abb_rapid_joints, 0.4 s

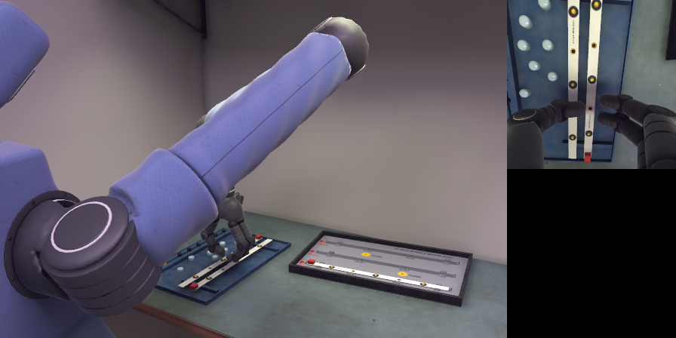R joints 121 22 -125 113 -59 18 -85, 695 -70 48, 0 -1 -100, -14 -99 1, 19, tips 0 -21 158, 15 20 160, -15 20 160. Torso joints 540. Base. Camera -410 -719 635, 86 44 -26, 44 -90 -3
MoveAbsJ [121.3,22.3,-125.3,113.1,-59.4,17.7,-85.2], vmax, fine, tool0;
g_MoveTo 18.9;
Set_thumb [0.0,-21.2,158.4];
Set_index [15.2,20.3,160.3];
Set_middle [-15.2,20.2,160.3];
Set_torso [539.9];
Set_base [0.0,0.0,0.0];

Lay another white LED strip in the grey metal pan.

MoveAbsJ [120.7,22.2,-125.4,113.1,-59.2,17.2,-85.1], vmax, fine, tool0;
g_MoveTo 19.3;
Set_thumb [0.0,-21.1,158.4];
Set_index [15.2,20.2,160.4];
Set_middle [-15.2,20.9,160.5];
Set_base [0.0,0.1,0.0];
